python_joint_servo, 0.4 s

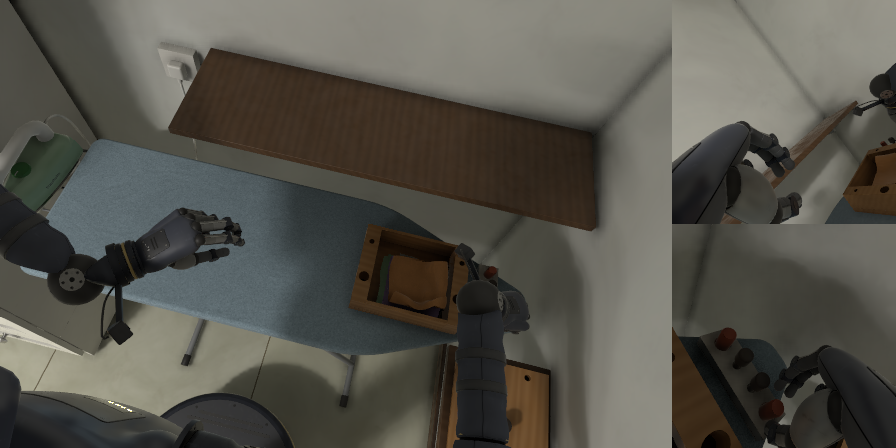R joints 3 53 -6 92 18 -78 74, 469 -567 936, 0 0 -100, 42 -91 0, 33, tips 15 23 124, 24 71 126, 6 71 125, -10 41 66, -21 39 60. L joints 92 32 -127 138 145 62 -64, 401 -55 1149, 47 -57 -67, -43 51 -74, 24, tips 15 -27 124, 23 -67 125, 7 -66 125, -10 -40 66, -21 -39 60. Torso joints 841. Base. Camera 120 -253 1833, 47 5 -88, 22 -97 7
right.servo_j([0.058, 0.934, -0.104, 1.602, 0.315, -1.359, 1.294])
right.gripper.move(0.033)
right.move_thumb(0.015, 0.023, 0.124)
right.move_index(0.024, 0.071, 0.126)
right.move_middle(0.006, 0.071, 0.125)
right.move_ring(-0.010, 0.041, 0.066)
right.move_little(-0.021, 0.039, 0.060)
left.servo_j([1.607, 0.553, -2.218, 2.402, 2.531, 1.082, -1.121])
left.gripper.move(0.024)
left.move_thumb(0.015, -0.027, 0.124)
left.move_index(0.023, -0.067, 0.125)
left.move_middle(0.007, -0.066, 0.125)
left.move_ring(-0.010, -0.040, 0.066)
left.move_little(-0.021, -0.039, 0.060)
torso.move(0.841)
base.move(0.000, 0.000, 0.000)

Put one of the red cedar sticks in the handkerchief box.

right.servo_j([0.059, 0.921, -0.113, 1.585, 0.301, -1.341, 1.297])
left.move_ring(-0.010, -0.041, 0.066)
